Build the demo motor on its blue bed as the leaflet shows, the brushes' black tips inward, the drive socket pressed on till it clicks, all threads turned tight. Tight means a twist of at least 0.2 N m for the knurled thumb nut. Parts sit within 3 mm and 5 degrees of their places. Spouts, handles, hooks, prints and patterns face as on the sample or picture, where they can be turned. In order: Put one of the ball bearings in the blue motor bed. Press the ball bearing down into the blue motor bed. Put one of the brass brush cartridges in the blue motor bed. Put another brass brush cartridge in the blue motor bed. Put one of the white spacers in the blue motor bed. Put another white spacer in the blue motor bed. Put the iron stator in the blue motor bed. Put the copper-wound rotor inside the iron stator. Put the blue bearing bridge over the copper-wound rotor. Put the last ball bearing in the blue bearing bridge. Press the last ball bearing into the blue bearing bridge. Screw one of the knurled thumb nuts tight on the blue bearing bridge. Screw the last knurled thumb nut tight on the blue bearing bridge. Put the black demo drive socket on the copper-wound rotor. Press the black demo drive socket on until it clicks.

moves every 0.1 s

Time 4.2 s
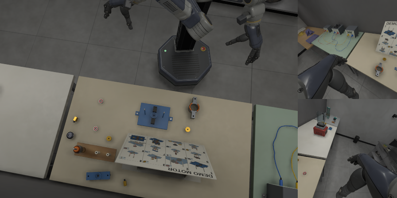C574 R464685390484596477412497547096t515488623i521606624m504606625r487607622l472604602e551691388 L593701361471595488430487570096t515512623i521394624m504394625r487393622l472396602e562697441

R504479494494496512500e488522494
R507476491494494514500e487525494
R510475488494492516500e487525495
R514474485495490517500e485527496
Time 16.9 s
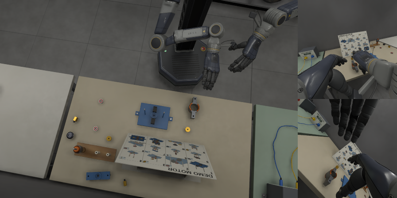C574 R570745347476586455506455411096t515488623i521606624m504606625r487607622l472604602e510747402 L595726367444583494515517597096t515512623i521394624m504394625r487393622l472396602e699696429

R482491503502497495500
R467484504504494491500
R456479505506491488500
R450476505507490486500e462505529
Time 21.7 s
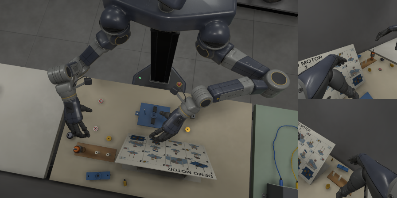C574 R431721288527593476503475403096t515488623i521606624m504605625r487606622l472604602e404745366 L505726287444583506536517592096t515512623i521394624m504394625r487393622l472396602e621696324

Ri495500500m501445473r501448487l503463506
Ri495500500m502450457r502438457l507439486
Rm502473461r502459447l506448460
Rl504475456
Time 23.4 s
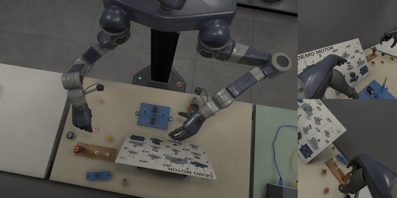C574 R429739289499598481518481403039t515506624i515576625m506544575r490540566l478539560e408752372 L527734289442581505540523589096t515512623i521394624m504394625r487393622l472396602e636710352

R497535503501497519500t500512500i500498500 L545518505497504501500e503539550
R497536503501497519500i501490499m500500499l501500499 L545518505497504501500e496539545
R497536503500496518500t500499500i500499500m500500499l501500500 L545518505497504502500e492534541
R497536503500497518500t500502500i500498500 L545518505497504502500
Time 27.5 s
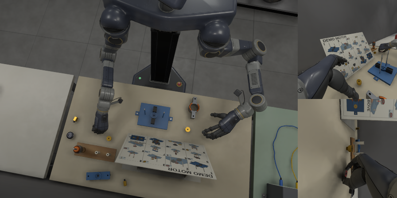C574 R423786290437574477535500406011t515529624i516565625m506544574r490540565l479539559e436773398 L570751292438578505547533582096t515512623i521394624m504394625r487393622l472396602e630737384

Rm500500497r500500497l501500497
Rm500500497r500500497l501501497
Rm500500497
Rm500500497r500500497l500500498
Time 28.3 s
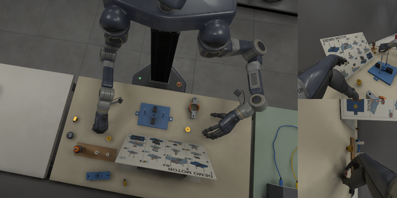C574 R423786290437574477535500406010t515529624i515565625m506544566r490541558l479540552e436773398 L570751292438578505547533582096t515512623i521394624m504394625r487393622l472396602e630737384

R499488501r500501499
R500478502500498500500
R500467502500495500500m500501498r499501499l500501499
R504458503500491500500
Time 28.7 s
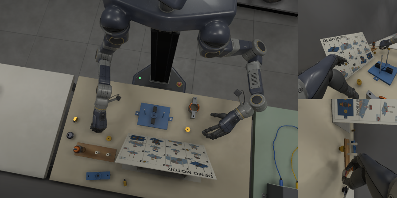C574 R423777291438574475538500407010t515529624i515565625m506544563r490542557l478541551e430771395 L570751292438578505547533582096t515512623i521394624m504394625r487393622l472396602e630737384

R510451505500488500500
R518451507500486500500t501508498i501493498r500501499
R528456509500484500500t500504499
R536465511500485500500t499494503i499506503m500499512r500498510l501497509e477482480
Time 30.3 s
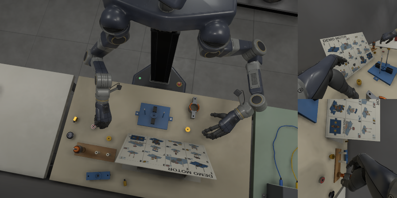C574 R432758294442574467550500413023t515521625i515573625m507544574r490540566l479539560e417763386 L570751292438578505547533582096t515512623i521394624m504394625r487393622l472396602e630737384

R478526499500518500500i500501500
R478527499500518500500
R480528499500518500500
R484528499499517500500
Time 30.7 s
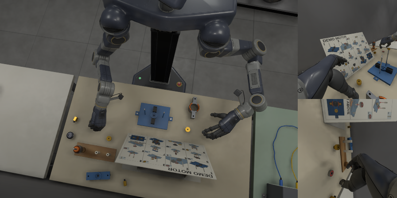C574 R423771294435575484524500403024t515520624i515574625m507544574r490540566l479539560e426769390 L570751292438578505547533582096t515512623i521394624m504394625r487393622l472396602e630737384

R487528499499517501500
R492524500500513501500e512505500
R497519500500506500500
R499512500
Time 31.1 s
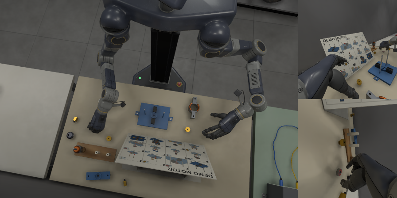C574 R420780293433574494509500400024t515520624i515574625m507544574r490540566l479539560e433772391 L570751292438578505547533582096t515512623i521394624m504394625r487393622l472396602e630737384

hold
hold
R500501501
R500505501
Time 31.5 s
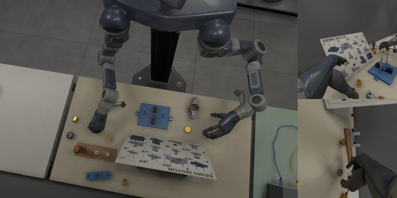C574 R420782293433574494509500400024t515520624i515574625m507544574r490540566l479539560e434772391 L570751292438578505547533582096t515512623i521394624m504394625r487393622l472396602e630737384

R500510500
R500511500
R499509501
hold
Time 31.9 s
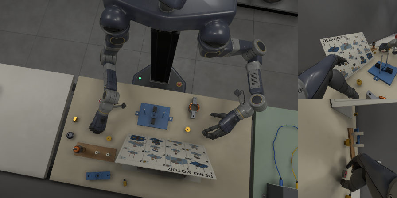C574 R420786293433574494509500400024t515520624i515574625m507544574r490540566l479539560e436773393 L570751292438578505547533582096t515512623i521394624m504394625r487393622l472396602e630737384

R499501501
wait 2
Rt500505500i500497500
Rt500506500i500496500
Ri500496500
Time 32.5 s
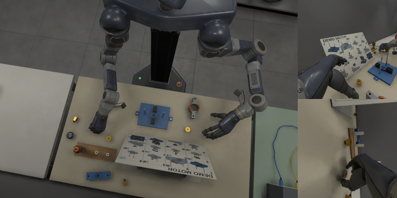C574 R420786293433574494509500400019t515523625i515572625m507544574r490540566l479539560e436773393 L570751292438578505547533582096t515512623i521394624m504394625r487393622l472396602e630737384

Rt501505500i500496500
Rt501505500i500496500
Rt500505500i499496500
R500500501t500505500i500496500
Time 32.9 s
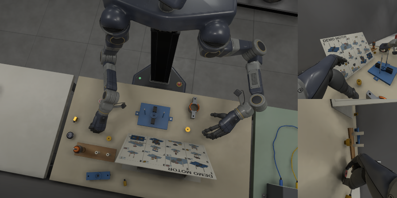C574 R420786293433574494509500400013t515528625i515568625m507544574r490540566l479539560e436773393 L570751292438578505547533582096t515512623i521394624m504394625r487393622l472396602e630737384

Rt500500499i500499500
Rt501504499i501496499r500500499
Rt501508498i501491498m500500497r500500497l500501498
Rt501512497i501489497l501500497
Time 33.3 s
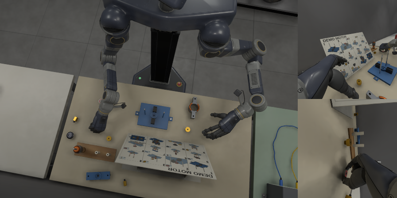C574 R420786293433574494509500400011t515529624i515566625m507544574r490540566l479539559e436773393 L570751292438578505547533582096t515512623i521394624m504394625r487393622l472396602e630737384

Rm500500497r500500497l501500497
Rt501512497i501489497m500500497r500500497l501501497
Ri502489497m500500497l501500497
Rm500500497r500500497l500500498
Rm500500497r500501497l500500498
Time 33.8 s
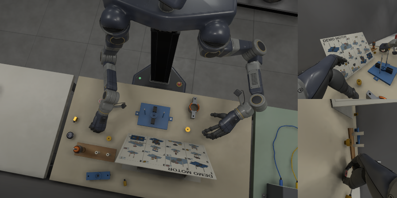C574 R420786293433574494509500400010t515530624i515565625m507544568r490540560l479539554e436773393 L570751292438578505547533582096t515512623i521394624m504394625r487393622l472396602e630737384

hold
R499498501t501509498i501491498m500500497r500501498l500501498
R499492501t501506499i501494499m500500497r500501498
R500484501t501505499i501496499m500500499l500501499
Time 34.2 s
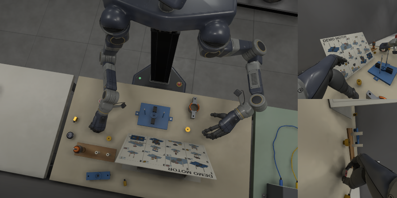C574 R420785293434574494509500400010t515530624i515566625m507544564r490541558l479540552e436773393 L570751292438578505547533582096t515512623i521394624m504394625r487393622l472396602e630737384

R500474502500497500500m500500501r500501501l500501501
R501465502500492500500i500495499
R505457504500488500500m500500502e472487490
R511453505500485500500e469484487
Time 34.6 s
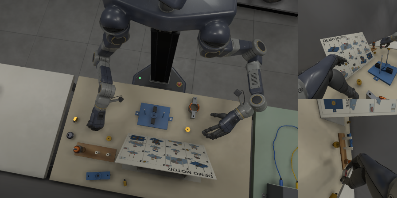C574 R422767294435574485523500403010t515530624i515566626m507544566r490542559l478541553e427769389 L570751292438578505547533582096t515512623i521394624m504394625r487393622l472396602e630737384

R519455507500483500500e472484485
R527460508500482500500t500506498i501493498e476485483
R535467510500482500500t500507498i501492498m500500499e482487482
R542475511500482500500t500508498i501491498m500501498r500500499l500500499e488489481
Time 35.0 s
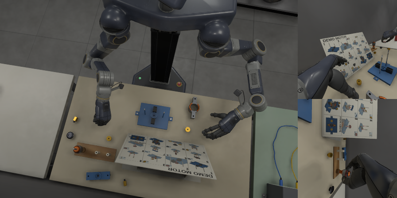C574 R436751296441574467548500413010t515530624i515566625m507544566r490542559l478541553e417762382 L570751292438578505547533582096t515512623i521394624m504394625r487393622l472396602e630737384

R546483512500483499500t500510498i501490498r500501498e494491480
R548488512500485499500t501511497i502489497m500501498l500500498
R549492512500485500500
R549494512500485500500t500507498i501492498
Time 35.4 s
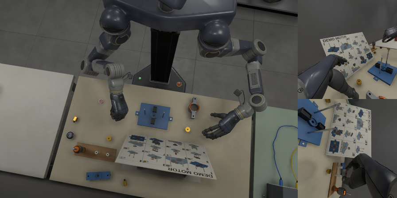C574 R457747301451574454568500427010t515530624i515565625m507545563r490543557l478541551e416759372 L570751292438578505547533582096t515512623i521394624m504394625r487393622l472396602e630737384

R550495512500486500500t500505499i500495499l501500501
R550495512500486500500m500499502r500499501
R549495512500486499500r500499502l501500502
R549496512500485499500m500499502e514491468
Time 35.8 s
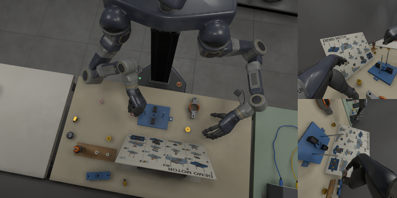C574 R477745305460574446580500441011t515530624i515566625m507544565r490542558l479541552e421757358 L570751292438578505547533582096t515512623i521394624m504394625r487393622l472396602e630737384

R549500512500484500500e515492473
R547506512500483500500e516497483
R541515511500482499500e509506501
R532525509500483499500t500506498i501494498
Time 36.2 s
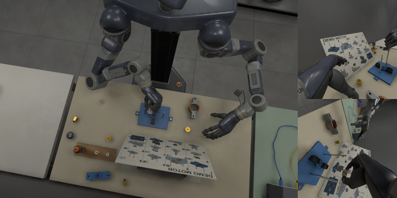C574 R498748309475574438593500463010t515530624i515566625m507544566r490542559l479541553e426755350 L570751292438578505547533582096t515512623i521394624m504394625r487393622l472396602e630737384

R517538505500488500500t500508498i501493498
R504547502500493499500t501509498i502491498m500501499r500500499l500500499
R499549502t501510498i502490498m500501498r500501498e482512549
R499546502t501510497i502489497l500500498e484502534
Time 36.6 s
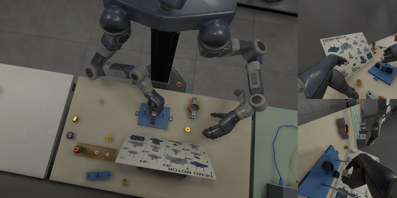C574 R503769310483574435597500474010t515530624i516566625m507545564r490543557l479541552e422762368 L570751292438578505547533582096t515512623i521394624m504394625r487393622l472396602e630737384

R499535501t501511497r499501498e489499521
R499522501i501489497m500500499l500501499e493498512
R499510501t501509498i501491498
Rt500506499i500494499
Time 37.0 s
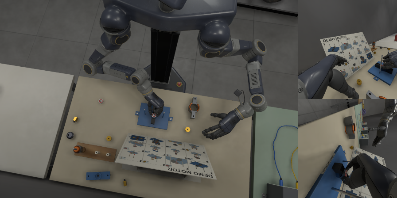C574 R504777310483574435597500474010t515530624i515566625m507545563r490543556l478542551e418762375 L570751292438578505547533582096t515512623i521394624m504394625r487393622l472396602e630737384

Rt500505499i500495499m499500501r500499501l501499501
Rt501505499m499500502r500499502l501499502
R500500501m500499503r500499502
R499501502499500500500r500499502l500499502
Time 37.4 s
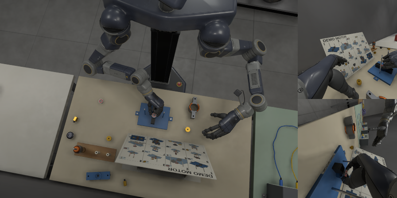C574 R504778310483574435597499474010t515530625i515566626m506544565r490542558l479541553e418762375 L570751292438578505547533582096t515512623i521394624m504394625r487393622l472396602e630737384

R498503503497500499500
R498503502
R499502501
R500502501
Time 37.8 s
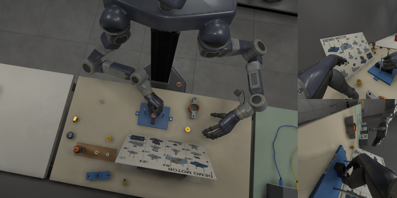C574 R503779310484573433597498474010t515530625i515566626m507544566r490541559l478540554e417761376 L570751292438578505547533582096t515512623i521394624m504394625r487393622l472396602e630737384

hold
R500501501
R499501501
R499502501
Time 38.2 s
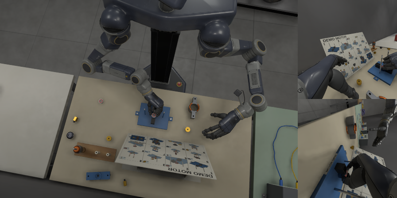C574 R503779310484573433597498474010t515530625i515566626m507544566r490541559l478540554e417761377 L570751292438578505547533582096t515512623i521394624m504394625r487393622l472396602e630737384

R499502501
hold
Rt500506498i501493498
Rt501507498i502492498r500501499l501501499
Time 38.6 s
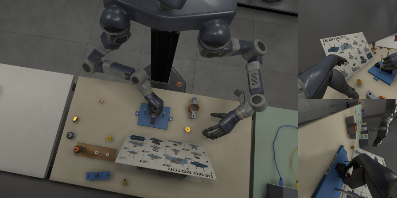C574 R503780310484573433597498474010t514530624i515566625m507544566r490541559l478540554e416761377 L570751292438578505547533582096t515512623i521394624m504394625r487393622l472396602e630737384

Rt501508498i502491498m500501499r500501498
Rt501506498i501493498
Rt500502500i500498500m500500499r500499500l500499500
Rt500499500i500501500m500499501r500499501l500499501
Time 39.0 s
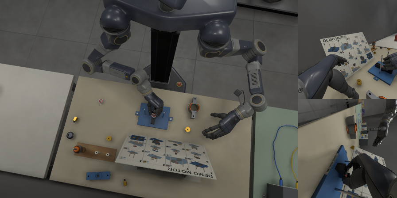C574 R503780310484573433597498474011t514529624i515566626m507544565r490542558l478540553e416761377 L570751292438578505547533582096t515512623i521394624m504394625r487393622l472396602e630737384

Rt500498500i500502500
Rt500497500i500503500
Rt500496500i500504500
Ri500504500
